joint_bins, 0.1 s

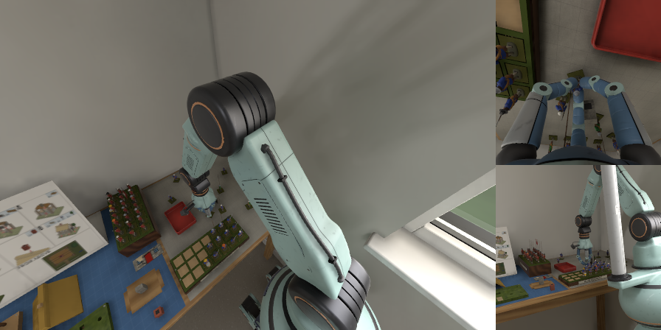R joints -7 28 114 -2 30 26, 422 53 37, -1 0 -100, 95 -30 -1, 7, tips 0 -10 146, 10 5 146, -11 7 146. Torso joints 268. Base. Head -41 46. Camera 34 157 698, 53 -46 -72, -65 -76 0

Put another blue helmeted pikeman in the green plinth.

128 128 128 128 128 128 0 128 128 128 128 128 128 128 128 128 128 128 128 128 128 128
